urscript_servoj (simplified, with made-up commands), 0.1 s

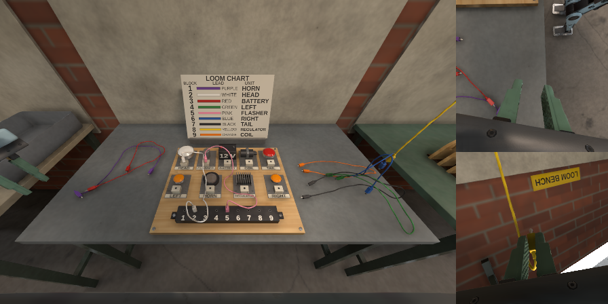R joints 157 55 -50 45 99 -86 -22, 481 -520 772, 87 49 -8, -49 87 0, 11. L joints 136 87 -101 102 111 -99 93, 389 468 233, -7 -29 -95, -96 26 -1, 28. Torso joints 430. Base. Head 0 45. Camera 183 0 542, 71 0 -70, 0 -100 0
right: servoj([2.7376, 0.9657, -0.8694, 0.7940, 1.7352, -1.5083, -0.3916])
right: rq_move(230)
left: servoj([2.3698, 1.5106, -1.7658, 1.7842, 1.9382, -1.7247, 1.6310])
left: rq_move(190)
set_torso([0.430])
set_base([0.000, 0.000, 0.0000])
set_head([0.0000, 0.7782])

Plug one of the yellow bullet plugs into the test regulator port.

right: servoj([2.7074, 0.9844, -0.8099, 0.7485, 1.7632, -1.4240, -0.4642])
right: rq_move(254)
left: servoj([2.3695, 1.5109, -1.7661, 1.7833, 1.9380, -1.7247, 1.6297])
